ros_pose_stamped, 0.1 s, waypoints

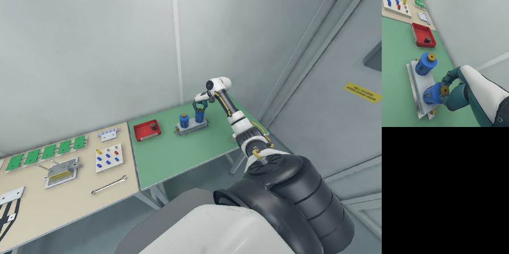R 521 -435 147, 0 0 -100, 85 53 -1, 17, tips 14 31 123, 25 61 124, 10 65 125, -10 40 61, -21 40 56. Base. Head -34 50. Camera 56 -50 701, 53 -36 -77, -56 -83 0
pose: {position: {x: 0.5212, y: -0.4354, z: 0.1466}, orientation: {x: -0.487, y: -0.874, z: 0.003, w: 0.001}}
gripper: {position: 0.0169}
thumb: {thumb_x: 0.0141, thumb_y: 0.0312, thumb_z: 0.1234}
index: {index_x: 0.0251, index_y: 0.0611, index_z: 0.1239}
middle: {middle_x: 0.0096, middle_y: 0.0650, middle_z: 0.1249}
ring: {ring_x: -0.0097, ring_y: 0.0401, ring_z: 0.0615}
little: {little_x: -0.0208, little_y: 0.0397, little_z: 0.0555}
base: {forward: 0.0000, left: 0.0000, turn_left: 0.000}
head: {pan: -0.597, tilt: 0.874}

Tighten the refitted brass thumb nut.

pose: {position: {x: 0.5214, y: -0.4336, z: 0.1478}, orientation: {x: -0.789, y: -0.614, z: 0.001, w: 0.001}}
gripper: {position: 0.0025}
thumb: {thumb_x: 0.0186, thumb_y: 0.0492, thumb_z: 0.1176}
index: {index_x: 0.0220, index_y: 0.0551, index_z: 0.1224}
middle: {middle_x: 0.0055, middle_y: 0.0544, middle_z: 0.1210}
ring: {ring_x: -0.0096, ring_y: 0.0410, ring_z: 0.0570}
little: {little_x: -0.0206, little_y: 0.0398, little_z: 0.0527}
base: {forward: 0.0000, left: -0.0001, turn_left: 0.000}
head: {pan: -0.593, tilt: 0.873}
